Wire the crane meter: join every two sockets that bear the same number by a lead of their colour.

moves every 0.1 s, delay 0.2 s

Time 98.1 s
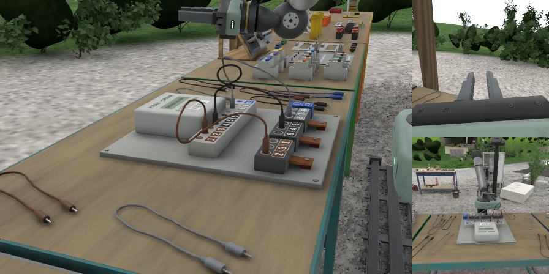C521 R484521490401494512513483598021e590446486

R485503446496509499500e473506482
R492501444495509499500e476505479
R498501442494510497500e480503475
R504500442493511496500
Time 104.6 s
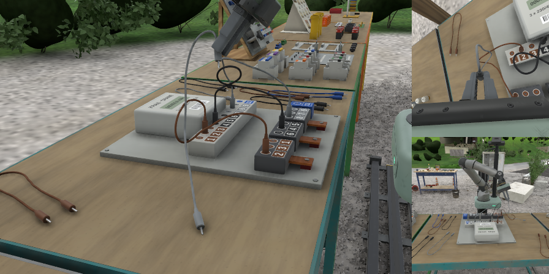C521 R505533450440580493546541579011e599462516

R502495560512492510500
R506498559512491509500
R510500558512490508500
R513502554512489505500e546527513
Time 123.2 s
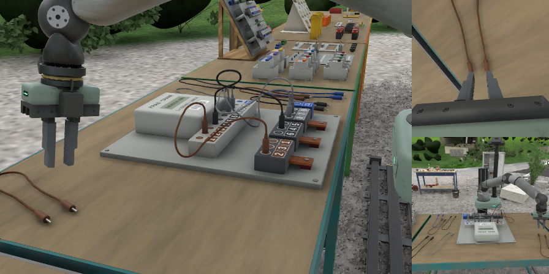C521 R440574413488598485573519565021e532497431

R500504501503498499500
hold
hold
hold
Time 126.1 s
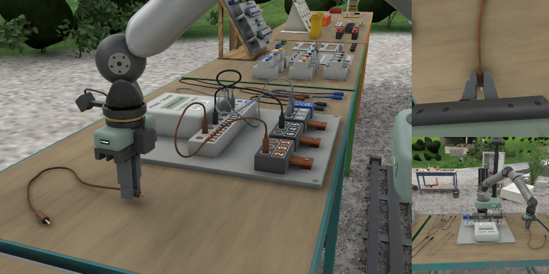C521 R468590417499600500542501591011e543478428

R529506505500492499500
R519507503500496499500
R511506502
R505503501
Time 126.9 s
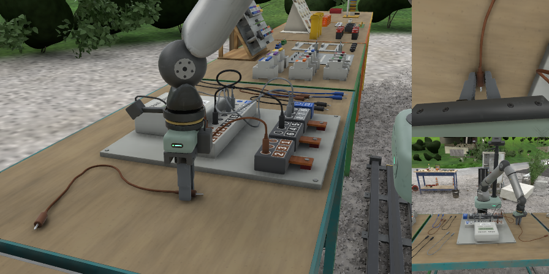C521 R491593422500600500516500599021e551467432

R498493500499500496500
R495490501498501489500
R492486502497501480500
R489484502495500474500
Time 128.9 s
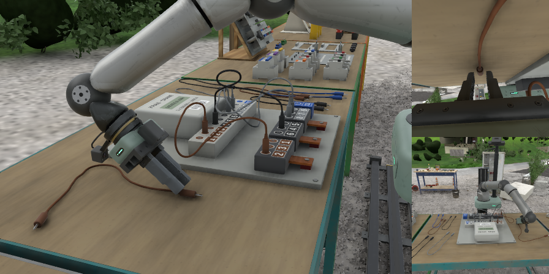C521 R491589422572564475533500594021e527508445

R500500500500500500479
R500500500
hold
hold
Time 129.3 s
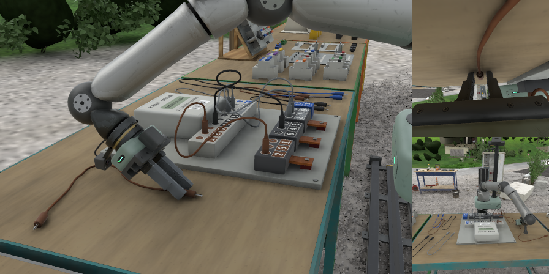C521 R491591422573563473534500594012e527510445

R500499500
R500496500501500501500
R500491500502500501500
R500483501506501502500
R499475502512502504500
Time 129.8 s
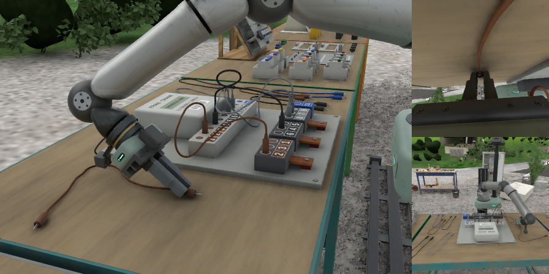C521 R491590422573563474534499594010e527509445

R498466503520504507500
R498461503526507509500
R498459504529508512500
R497459506529509514500
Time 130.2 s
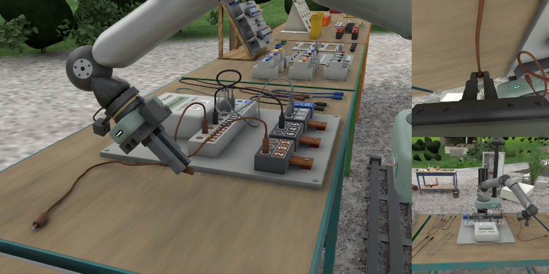C521 R491578423566574486540481590010e531496441

R498460510529510516500e532460471
R500464515528511518500e534463473
R502473523526511519500e534466479
R504484532524512521500
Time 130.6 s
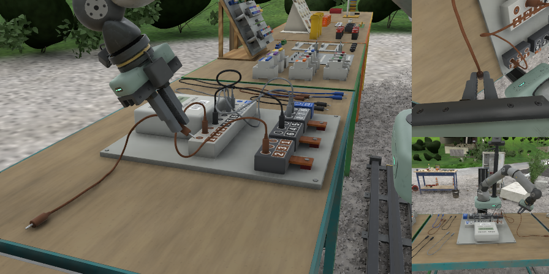C521 R490560427546588513560458568011e544476429

R507495539523512523500
R509504543522512524500
R509510544519511525500
R509514543517510526500
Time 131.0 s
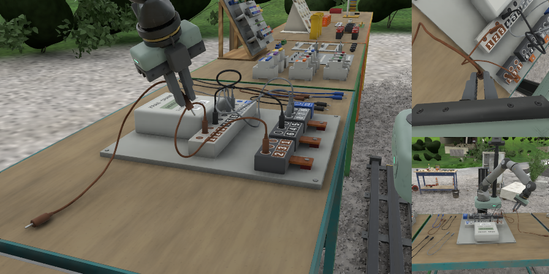C521 R491554439524590536582462543011e559462422

R508521538514509523500
R507528531511507519500
R505530522508504513500
R504528513504502508500
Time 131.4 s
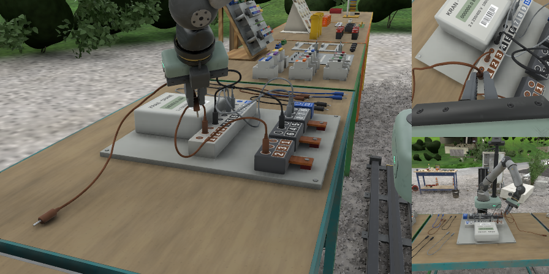C521 R495562459496582557598491520011e568458415

R502521507
R500512502
R500505500500500500500
hold
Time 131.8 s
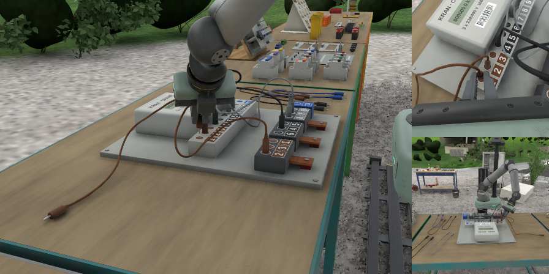C521 R496572465489578562599500517011e566464408

hold
hold
hold
hold
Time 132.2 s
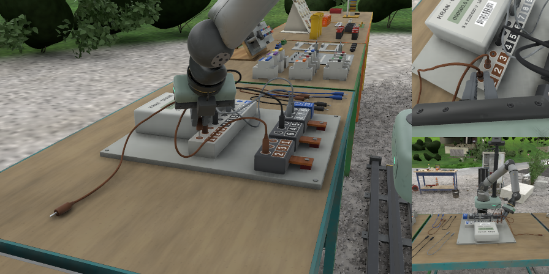C521 R496573465489578562599500517011e565465407

hold
hold
hold
hold
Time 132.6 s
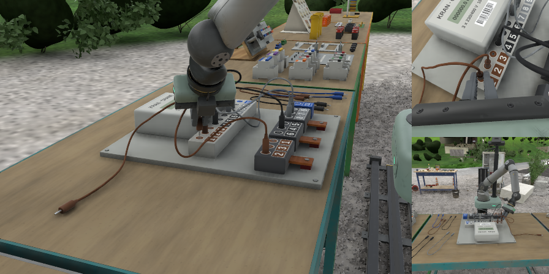C521 R496573464489578562599500517011e565465407

hold
R500501500
R500503500
R500505500
R500506500
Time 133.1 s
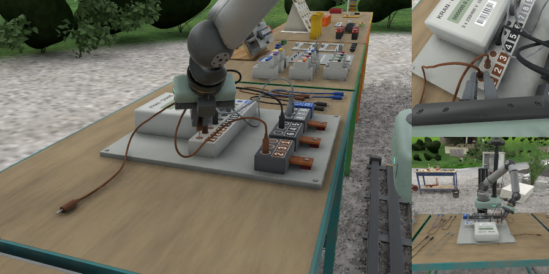C521 R496573465489578562599500517011e565465407

R500508500
R500509500
R500511500500500500500
R500511500
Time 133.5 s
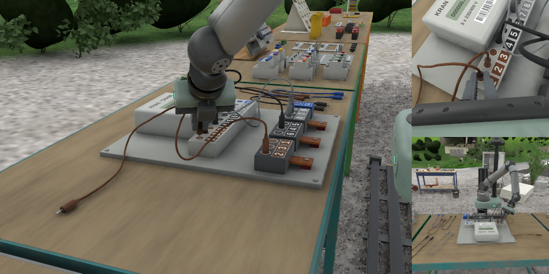C521 R496576465489578562599500517011e564467406

R500511500
R500507500
R500503500
R500501500
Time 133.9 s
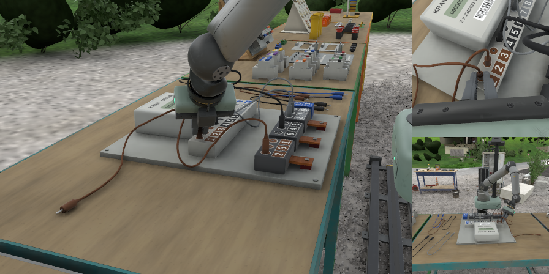C521 R496577465489577563599500517011e563469405

R500500500
hold
hold
hold
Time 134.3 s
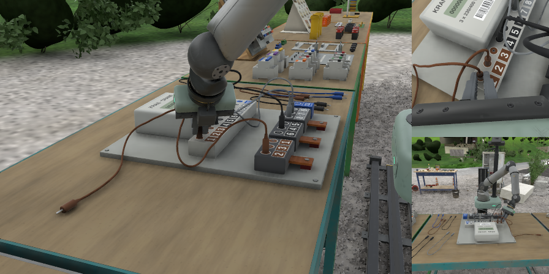C521 R496577465489578562599500517010e563469405

R500500500500500500510
hold
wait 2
R500498499
R501495496
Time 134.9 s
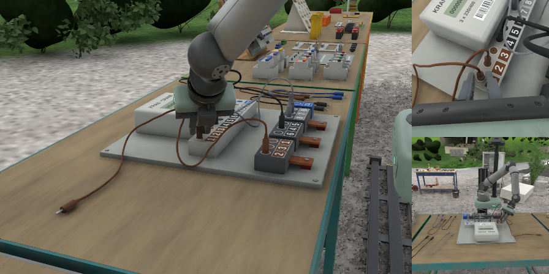C521 R496577465489578562599500517020e563468405

R500490492
R499483489499500500500
R493479483495501502500
R484478477491503504500
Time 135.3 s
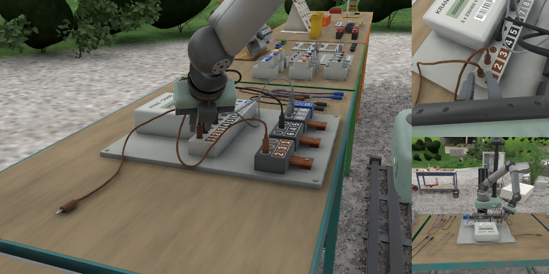C521 R496574462489578562599500517020e565467405

R473484472485506506500
R463494469478508509500
R457502468473509510500
R455507469471510509500
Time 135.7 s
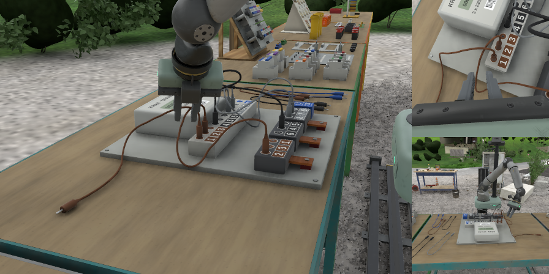C521 R490566453487585551599508512020e568461412

R454510469470511508500
R452511468468511507500
R452513467466512505500
R454516467466512502500
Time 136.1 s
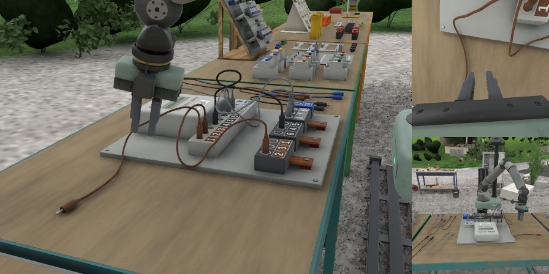C521 R468569436480598509597521487020e558462426

R460518470468511501500
R470520475472509500500
R480519482478507499500
R488516489485505499500
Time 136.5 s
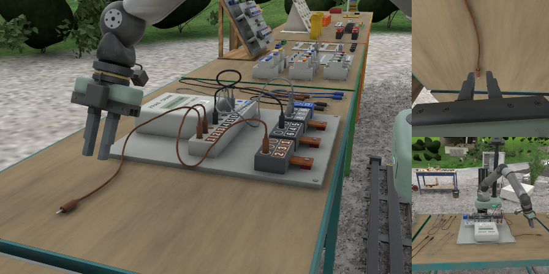C521 R450576422477591467592510462020e543474442

R494510494491503500500
hold
R500502499499500500500
hold
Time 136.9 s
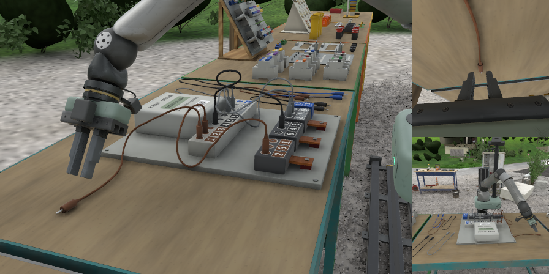C521 R446581418476584451590500456020e536483451

hold
hold
R498503497497500501500
R497507494495500503500
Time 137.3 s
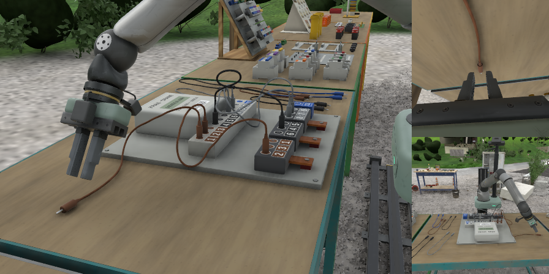C521 R446582418476584451590500456020e536484451

R495512490492500505500
R493515487489501506500
R494517490490501505500
R496515493494501503500
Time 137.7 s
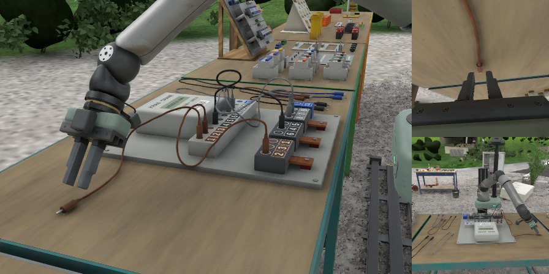C521 R444585414472577443590500456020e535487455

R498510495497500502500
R499505498
hold
R500500500500500500479
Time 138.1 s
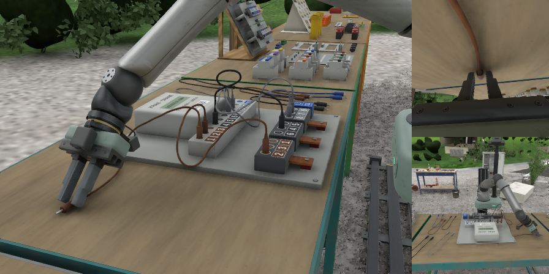C521 R442591411468571437589500455020e532494461

hold
hold
hold
hold
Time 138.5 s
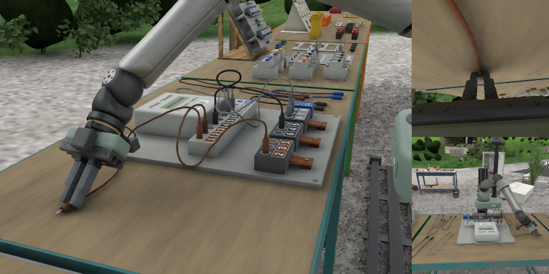C521 R442591411468571437589500455011e532494461

R501496500
R501490500501499499500
R501480500503498498500
R501470501506496496500
R505459503510493494500
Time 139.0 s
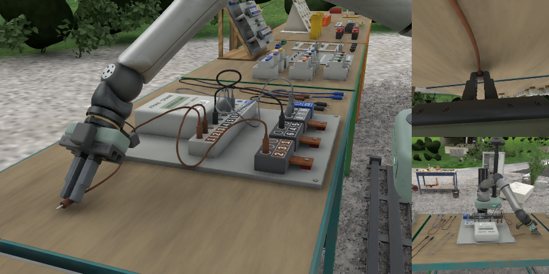C521 R443588411469572437590500456011e532493460

R510454505514491493500
R519456509516490492500
R528462513517490492500
R538470518518490492500
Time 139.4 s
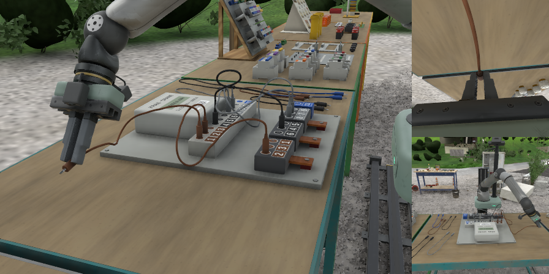C521 R446570413482583448594499466011e537483451

R547477522518489493500
R551483524518489493500
R554487525519490493500
R554488525520490494500
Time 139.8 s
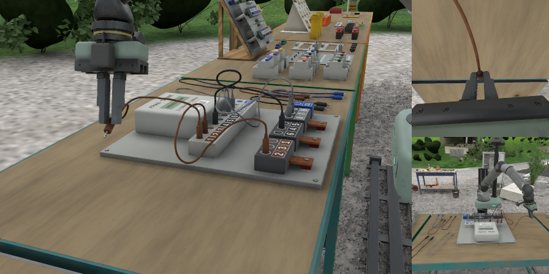C521 R463557422497595470598497480011e547469444

R554487526520490495500
R555486527521490496500
R557485528522490497500
R556485527521491498500
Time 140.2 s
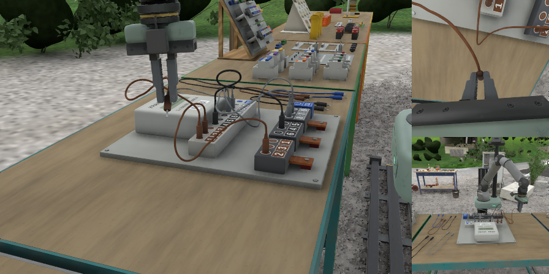C521 R487551434506600500600494493011e562455438

R553485527521492499500
R552486526521492500500
R551488525521492501500
R549495525521493502500
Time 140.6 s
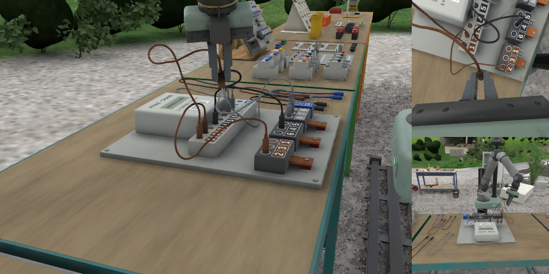C521 R510544446504595532600494504011e582444436

R544505523521494503500
R534521518519494504500
R523536512515495505500
R511546506510497504500
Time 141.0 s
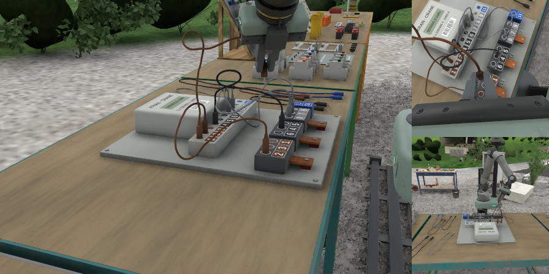C521 R530544457495580559599497513011e598438440

R504550502506499502500
R502545501
R502535501
R502522501
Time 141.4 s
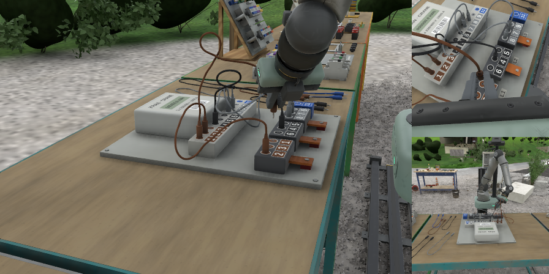C521 R534564460489571570599499516011e588443428

R500511500500499500500
R500504500
hold
hold
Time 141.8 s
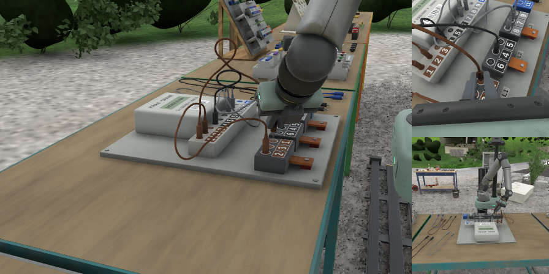C521 R534573460488571570599499517011e580449421

hold
hold
R500501499500500501500
R500502498
R500504498
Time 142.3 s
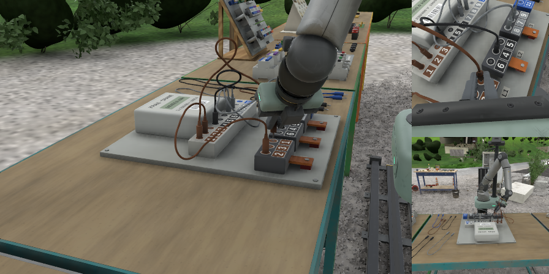C521 R534573460488571570598500517011e579449420

R500507499
R500508500
R500509500
R500510500
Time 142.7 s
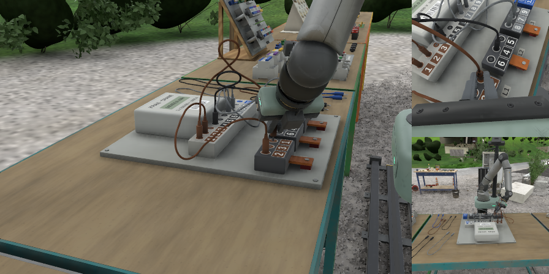C521 R534575459488571570598500517011e578450419

R500510500
R500509500
R500506500
R500503500
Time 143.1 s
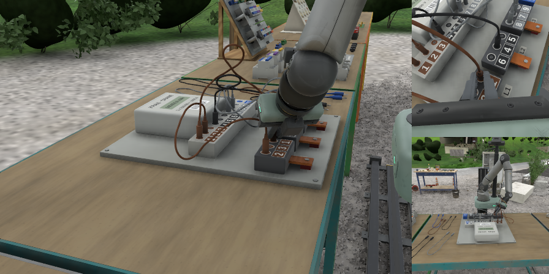C521 R534578459487570571599500517011e576453416

R500500500
hold
hold
hold
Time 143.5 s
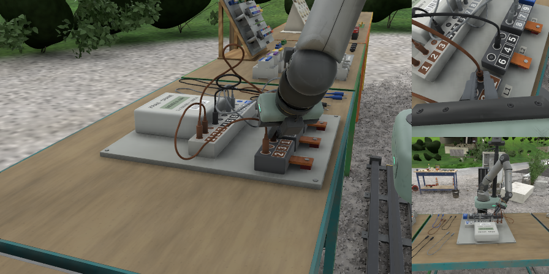C521 R534578459487570570599500517011e576453417

hold
R500499500500500500510
hold
hold
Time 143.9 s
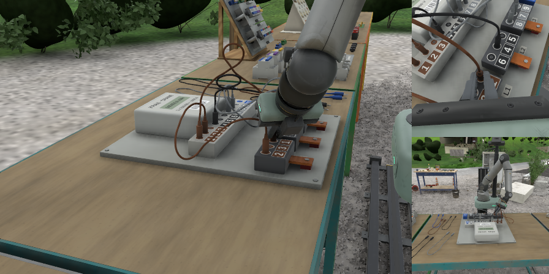C521 R534578460487571570598500517014e576452417

hold
R500500499
R500498497
R501495495
R501487493499500499500
R500478490497499497500
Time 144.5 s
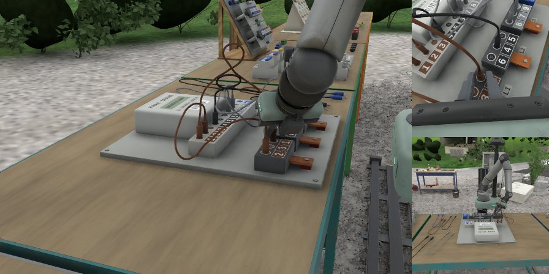C521 R534577459487571570598500517021e577452417

R498469489494496494500
R497464490492494491500
R495464495489492489500
R493468498486490487500
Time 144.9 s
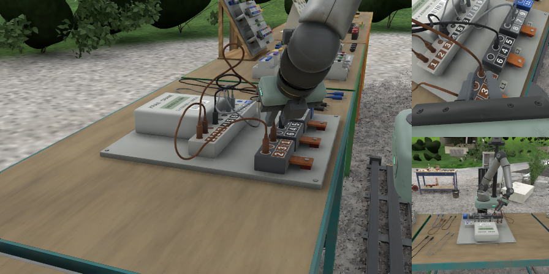C521 R534568455489575566598496520021e585445425

R492471500485488486500
R492473501485487487500
R492473502484487488500
R492473502484487489500
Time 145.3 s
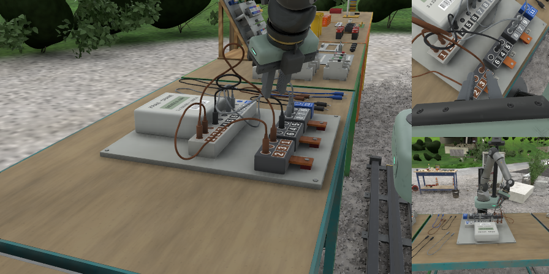C521 R532553453496587549592484536021e596438440

R492472502484486490500
R492471502482485490500
R490467502480483490500
R489464502479482492500
